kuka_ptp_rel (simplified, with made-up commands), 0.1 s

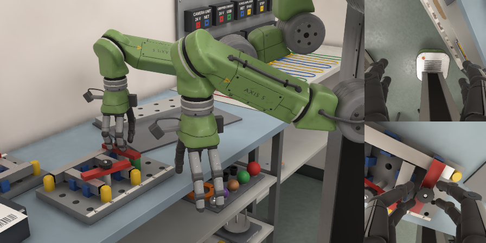R joints 10 -24 82 44 134 129 -119, 473 -269 91, -1 0 -100, -47 -88 0, 38, tips 18 -27 147, 18 27 147, -18 26 146, -18 -27 147. L joints -17 -47 87 75 112 157 -141, 373 109 154, 0 0 -100, 0 -100 0, 126, tips 18 74 147, 18 -74 147, -18 -74 147, -18 74 147. Torso joints 788. Base. Camera 603 868 606, -24 -90 -38, -96 26 -2

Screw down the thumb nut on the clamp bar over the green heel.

R: GRIP(18.8)
R: SET_thumb({thumb_x 0.0, thumb_y 5.3, thumb_z 0.0})
R: SET_index({index_x 0.0, index_y -6.0, index_z 0.0})
R: SET_middle({middle_x 0.0, middle_y -6.0, middle_z 0.0})
R: SET_ring({ring_x 0.0, ring_y 6.1, ring_z 0.0})
